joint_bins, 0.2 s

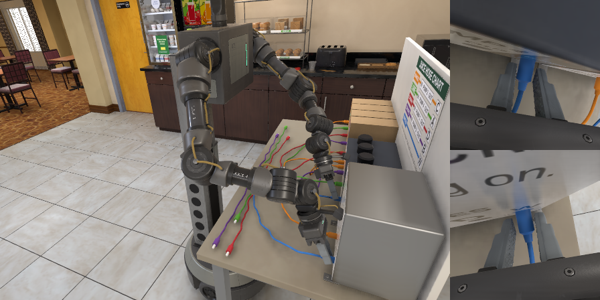R joints 22 43 -23 80 -47 -50 65, 577 -485 62, 46 -17 -87, 0 -98 19, 25. L joints 57 -11 -95 51 -25 -27 136, 575 -191 63, 43 -46 -77, 0 -86 51, 22. Torso joints 919. Base. Camera 561 -1073 715, -39 79 -47, 91 41 -7

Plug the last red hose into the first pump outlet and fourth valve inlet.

123 131 133 142 119 121 139 57 129 138 131 152 123 114 134 50 128 128 128 128
